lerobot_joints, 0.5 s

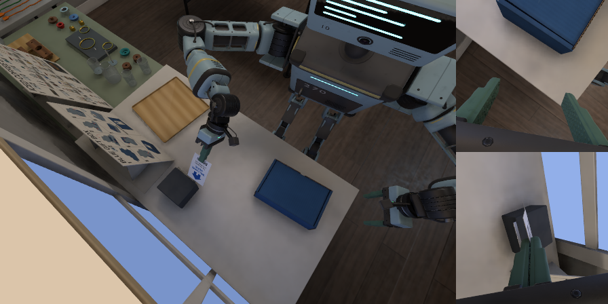R joints 138 56 -105 116 61 -71 -17, 594 -283 213, 65 -8 -76, 75 -9 65, 0. L joints 92 63 -48 116 93 -95 -24, 463 286 170, 8 -27 -96, -96 -28 0, 80. Torso joints 374. Base. Camera 789 -59 915, -34 -21 -92, -50 87 -1
{"right_j1.pos": 138.0, "right_j2.pos": 55.9, "right_j3.pos": -104.7, "right_j4.pos": 115.6, "right_j5.pos": 61.0, "right_j6.pos": -71.1, "right_j7.pos": -17.0, "right_grip.pos": 0, "left_j1.pos": 91.7, "left_j2.pos": 62.9, "left_j3.pos": -47.9, "left_j4.pos": 116.3, "left_j5.pos": 93.1, "left_j6.pos": -95.3, "left_j7.pos": -24.0, "left_grip.pos": 73, "t1.pos": 374.5, "forward.pos": 0.0, "left.pos": 0.0, "turn_left.pos": 0.0}

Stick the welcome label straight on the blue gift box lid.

{"right_j1.pos": 139.3, "right_j2.pos": 44.6, "right_j3.pos": -101.3, "right_j4.pos": 123.6, "right_j5.pos": 67.7, "right_j6.pos": -80.3, "right_j7.pos": -3.0, "right_grip.pos": 0, "left_j1.pos": 91.8, "left_j2.pos": 62.9, "left_j3.pos": -47.8, "left_j4.pos": 116.3, "left_j5.pos": 93.2, "left_j6.pos": -95.4, "left_j7.pos": -23.9, "left_grip.pos": 73, "t1.pos": 373.7, "forward.pos": 0.1, "left.pos": 0.0, "turn_left.pos": 0.0}
